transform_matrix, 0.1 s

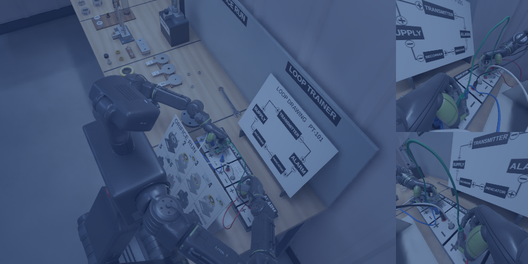R 398 -128 71, -30 62 -72, 91 42 -2, 2, tips 18 35 107, 21 58 109, 6 46 61, -10 44 55, -22 43 50. L 393 41 72, -37 -62 -69, -85 52 -1, 0, tips 20 -36 106, 18 -58 109, 7 -45 61, -10 -44 54, -22 -43 50. Base. Camera -23 -558 1294, 27 50 -82, 88 -48 -1
right matrix: -0.292 0.908 -0.300 0.398 0.662 0.418 0.622 -0.128 0.691 -0.017 -0.723 0.071; gripper: 0.002; thumb: 0.018 0.035 0.107; index: 0.021 0.058 0.109; middle: 0.006 0.046 0.061; ring: -0.010 0.044 0.055; little: -0.022 0.043 0.050
left matrix: -0.364 -0.853 -0.375 0.393 -0.582 0.523 -0.623 0.041 0.727 -0.009 -0.687 0.072; gripper: 0.000; thumb: 0.020 -0.036 0.106; index: 0.018 -0.058 0.109; middle: 0.007 -0.045 0.061; ring: -0.010 -0.044 0.054; little: -0.022 -0.043 0.050
base: 0.000 0.000 0.000

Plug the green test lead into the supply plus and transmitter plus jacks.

right matrix: -0.292 0.908 -0.300 0.398 0.661 0.418 0.623 -0.128 0.691 -0.017 -0.723 0.070; gripper: 0.000; thumb: 0.019 0.054 0.095; index: 0.022 0.040 0.097; middle: 0.006 0.046 0.062; little: -0.022 0.042 0.051
left matrix: -0.364 -0.853 -0.375 0.395 -0.583 0.523 -0.622 0.045 0.726 -0.007 -0.687 0.069; thumb: 0.020 -0.053 0.096; index: 0.022 -0.040 0.097; middle: 0.007 -0.046 0.062; ring: -0.010 -0.044 0.055; little: -0.022 -0.042 0.050
